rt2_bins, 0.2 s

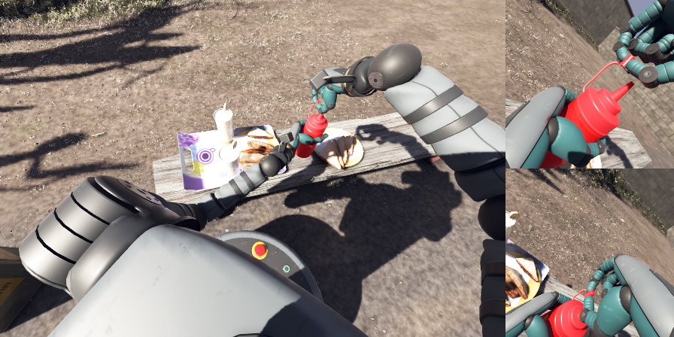R 541 94 469, 14 10 -99, 75 64 17, 0, tips 17 35 107, 20 54 109, 6 45 63, -10 43 56, -22 42 51. L 559 52 373, 66 -75 -11, -75 -66 -5, 23, tips 21 -23 122, 20 -65 124, 4 -58 123, -13 -64 121, -28 -80 110. Camera 111 36 786, 43 27 -86, 53 -85 0

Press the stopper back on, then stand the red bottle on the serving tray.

0 128 128 128 128 128 128 254 128 128 128 128 128 128 128 128 128 128 128 128 128 128 128 128 128 128 128 128 128 233 128 128 128 128 128 128 128 128 128 128 128 128 128 128 128
